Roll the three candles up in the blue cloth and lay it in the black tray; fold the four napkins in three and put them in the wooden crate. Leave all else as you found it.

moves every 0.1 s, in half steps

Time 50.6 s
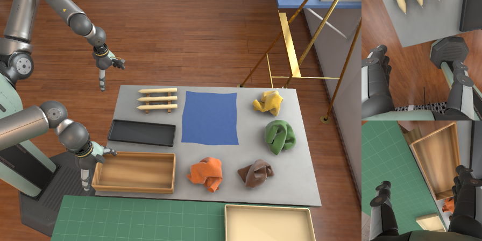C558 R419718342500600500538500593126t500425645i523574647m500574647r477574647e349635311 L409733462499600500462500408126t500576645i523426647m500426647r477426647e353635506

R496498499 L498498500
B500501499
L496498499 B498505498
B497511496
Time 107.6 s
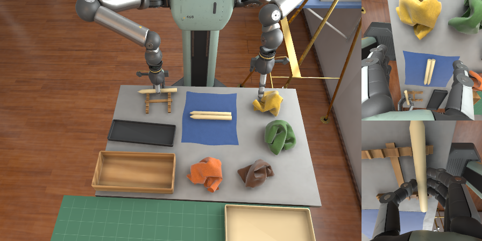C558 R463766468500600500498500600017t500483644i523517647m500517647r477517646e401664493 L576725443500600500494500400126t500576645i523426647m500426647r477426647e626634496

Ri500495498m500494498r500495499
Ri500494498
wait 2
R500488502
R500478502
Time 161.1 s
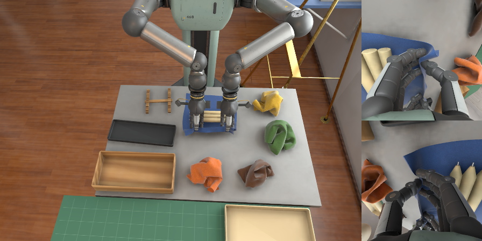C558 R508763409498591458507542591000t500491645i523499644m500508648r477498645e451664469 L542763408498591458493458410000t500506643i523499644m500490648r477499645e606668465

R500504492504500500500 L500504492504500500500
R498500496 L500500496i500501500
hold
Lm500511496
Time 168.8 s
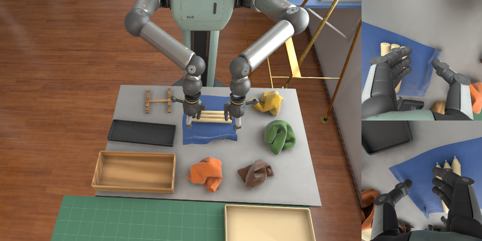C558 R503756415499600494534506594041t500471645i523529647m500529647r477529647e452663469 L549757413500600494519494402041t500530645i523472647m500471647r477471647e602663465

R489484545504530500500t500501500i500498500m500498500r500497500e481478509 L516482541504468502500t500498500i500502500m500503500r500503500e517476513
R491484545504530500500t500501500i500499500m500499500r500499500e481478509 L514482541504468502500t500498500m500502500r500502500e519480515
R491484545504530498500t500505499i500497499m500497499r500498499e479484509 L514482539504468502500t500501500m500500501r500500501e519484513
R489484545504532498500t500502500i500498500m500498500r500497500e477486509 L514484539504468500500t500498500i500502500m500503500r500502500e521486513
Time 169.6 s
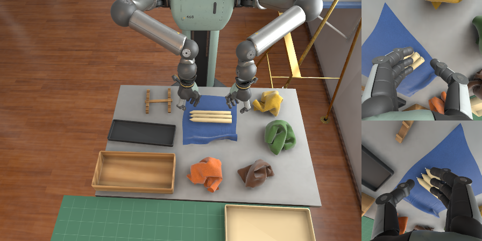C558 R499751433500600499573500568031t500477644i523525646m500525646r477524646e441656473 L556751430500600499563499422034t500527645i523475647m500475647r477475647e613656472

R498500542502532500500t500504500i500498500m500498500r500498500e486494507 L504498540502468500500t500499500i500501500m500501500r500501500
R498504540500532500500t500500501e492486508 L504502540502468500500e513496509
R500506540500532500500i500500501m500500501r500499500e492496504 L502506540500468500500t500496499i500502499m500503499r500503499e510496507
R502508540500532500500t500504499i500498500m500498500r500497500 L500508540500468500500t500499500i500501500m500501500r500501500
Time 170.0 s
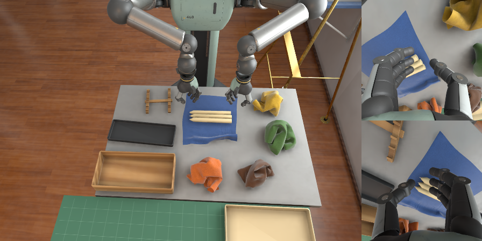C558 R499752442500600500587500549029t500477645i523523646m500523646r477522646e438654475 L557752438500600500580500440031t500525645i523477646m500477647r477477647e617655474

R504512540500532500500t500500501i500498500m500498500r500499500 L498512540500470500500
R504514540500532500500t500502500i500499500m500499500 L498514538500470500500t500497499i500502500m500502500r500502500
R504514540500532500500t500505499i500497500m500497500r500498500 L496514538500468500500t500498500m500502500r500502500
R504512540500532500500t500501500i500498500m500498500r500499500 L496514540500468502500t500499500i500501500m500501500r500501500
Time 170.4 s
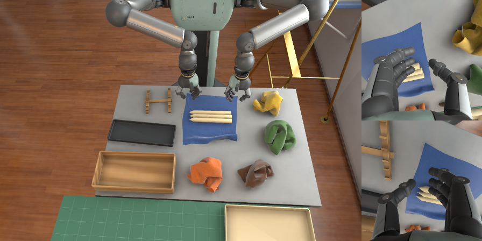C558 R500755450500600500596500526025t500479645i523522647m500522647r477521646e435657474 L557755446500600500592500460026t500523644i523478646m500479646r477479646e620658474

R504512540500534500500t500499500 L498514542500468500500t500495499i500502499m500502499r500502499
R504512538500532500500t500499500r500501500 L498512538500470500500t500499500i500502500m500502500r500502500
R504512534502528500500t500499500i500499500m500499500r500499500 L498510534500472500500t500499500i500501500m500501500r500501500
R504510530500524500500 L498510530500476500500t500501501i500499501m500499501r500499501e504504500
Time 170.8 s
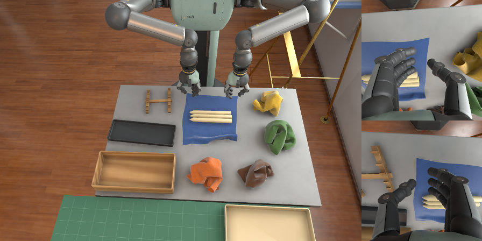C558 R501758458500600500600500503023t500480645i523520646m500520646r477520646e434660474 L556758454500600500598500482023t500521644i523480646m500480646r477481646e622661475

R503508524500518500500 L497508524500482500500i500499500m500499500r500499500e502500500
R503504516500512500500 L499504516500488500500t500495498i500502499m500503499r500503499
R500502508500506500500 L498500508t500501500i500500501m500501500r500501500
Lt500496499i500502500m500502500r500502500
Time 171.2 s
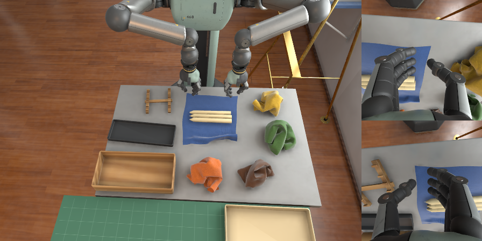C558 R502759461500600500600500493023t500479645i523520646m500519646r477519646e435662473 L556759457500600500600500492021t500520644i523480646m500481646r477481646e622661475

Lt500493498i500504499m500503499r500503499
Lt500501501i500501500m500499500r500499500
R500500502 L500502502500500502500m500499500
R502506504500500498500 L498508504m500498501r500498501
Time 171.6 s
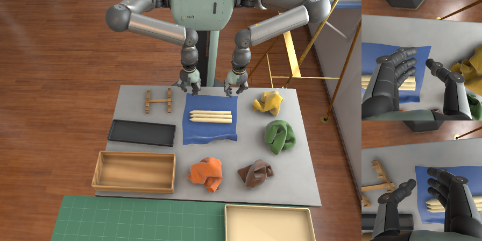C558 R502759461500600500600500493023t500479645i523520646m500519646r477519646e434662473 L556759457500600500600500491019t500518644i523482646m500481646r477482646e623661475

R506514506500500494500 L496516504500498504500
R510522507500500492500e494512498 L494526504500498508500
R510526507500500492500e496518496 L494530504500500508500
R510524507500500494500 L496528506500500506500
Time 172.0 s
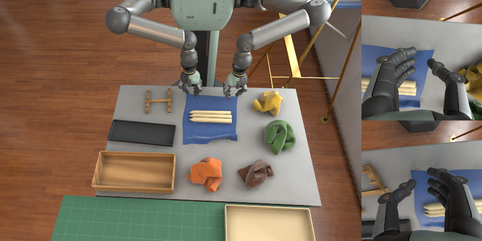C558 R504764462505600500600495493023t500479645i523520646m500519646r477519646e433665472 L555765458495600501600505492022t500520645i523481647m500480647r477481647e624665475

R506522508500500494500 L498524504500498504500
R502518504 L498520504
R500512502 L498512502500500502500
R500508502 L498508502
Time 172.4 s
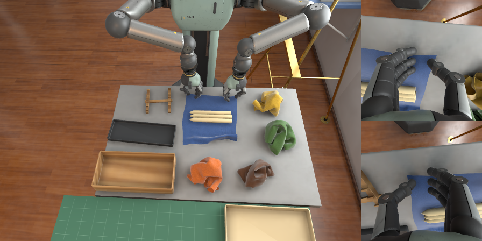C558 R505768463507600500599493493023t500479645i523520646m500519646r477519646e433668472 L555769458493600501600507493022t500520645i523481647m500480647r477481647e625668474

R498506502 L500508502
hold
Lt500502501
Rt500499501
hold
Lt500503502
